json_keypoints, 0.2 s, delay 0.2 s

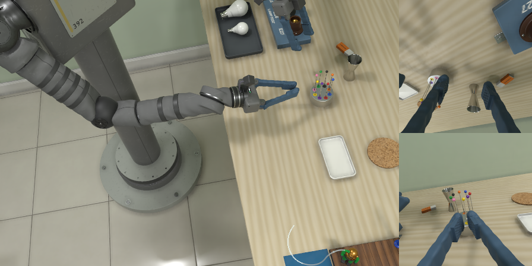R 629 265 99, 59 79 -17, 80 -59 0, 7. L 551 416 137, 42 3 -91, -9 100 -1, 60. Camera 1006 -392 1129, -41 31 -86, 74 66 -12
{"right": {"points": [558.6, 169.6, 119.6, 618.0, 272.8, 99.4, 639.7, 256.8, 99.3]}, "left": {"points": [500.2, 412.0, 245.7, 546.9, 455.5, 136.6, 554.3, 376.3, 137.2]}}

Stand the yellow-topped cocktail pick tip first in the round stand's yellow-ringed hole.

{"right": {"points": [554.8, 166.2, 124.0, 614.4, 269.4, 103.7, 637.1, 252.3, 103.6]}, "left": {"points": [498.8, 411.7, 248.0, 545.0, 455.2, 138.6, 552.4, 375.9, 139.2]}}
